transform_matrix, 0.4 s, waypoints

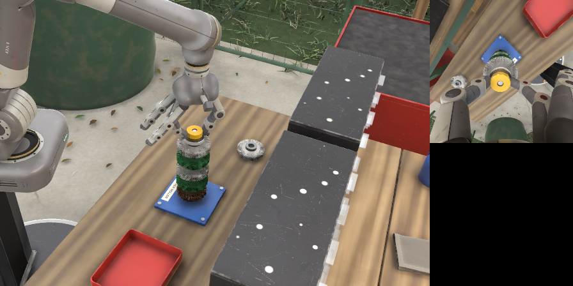R 549 -30 261, 0 0 -100, -95 -30 0, 35, tips 0 -32 176, 30 118 163, 0 26 177, -30 122 159. Camera 562 -985 1012, 4 77 -64, 100 1 7
matrix: 0.299 -0.954 0.001 0.549 -0.954 -0.299 0.003 -0.030 -0.002 -0.002 -1.000 0.261; gripper: 0.035; thumb: 0.000 -0.032 0.176; index: 0.030 0.118 0.163; middle: 0.000 0.026 0.177; ring: -0.030 0.122 0.159

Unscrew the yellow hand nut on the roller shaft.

matrix: 0.893 -0.450 -0.002 0.550 -0.450 -0.893 0.002 -0.031 -0.003 0.000 -1.000 0.262; gripper: 0.019; thumb: 0.000 -0.004 0.166; index: 0.030 0.110 0.169; middle: 0.000 -0.012 0.161; ring: -0.030 0.110 0.169
